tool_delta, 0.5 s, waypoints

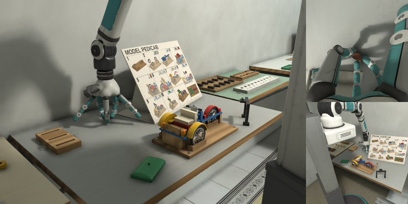R -171 367 928, 0 100 0, -12 0 99, 30, tips 0 -22 147, 113 -37 129, 14 19 147, -14 19 147, -112 -36 129. Base. Camera 388, 0 31 95, 100 0 0

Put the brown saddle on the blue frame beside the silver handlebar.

R500500500500500500477t500512495i494502505m494492496r506492496l506502505 B500500500
